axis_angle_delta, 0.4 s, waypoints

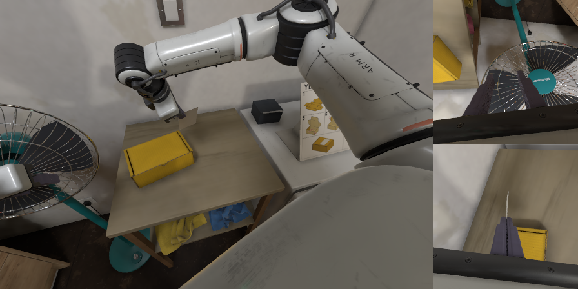R 590 -194 1044, 41 -42 -81, -88 6 -47, 0. L 549 210 1017, 64 -3 -77, 5 100 0, 50. Base. Head -33 46. Camera 138 -44 1368, 58 -38 -72, -55 -84 0

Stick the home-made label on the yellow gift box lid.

right position: 1.6 10.2 -0.8; rotation: 0.33 -0.06 0.94 1.7
left position: 0.0 0.0 0.0; rotation: -0.79 0.21 -0.58 0.1
head: -0.1 0.0
